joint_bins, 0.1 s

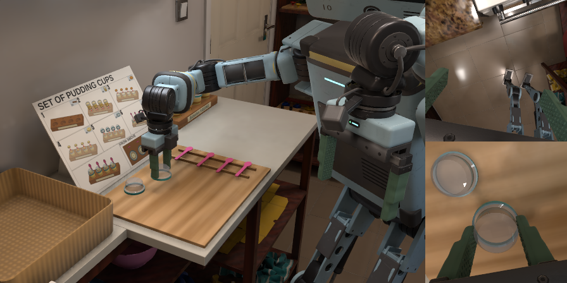R joints 85 49 -66 96 75 -97 102, 510 -302 936, 0 -1 -100, -86 -51 0, 48. L joints -15 140 40 80 129 -91 22, 507 362 1225, 0 0 -100, 0 -100 0, 110. Torso joints 463. Base. Camera 970 736 1560, -47 -77 -43, -86 51 2

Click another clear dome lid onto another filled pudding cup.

124 142 131 138 132 129 125 108 128 128 128 128 128 128 128 255 128 128 128 128
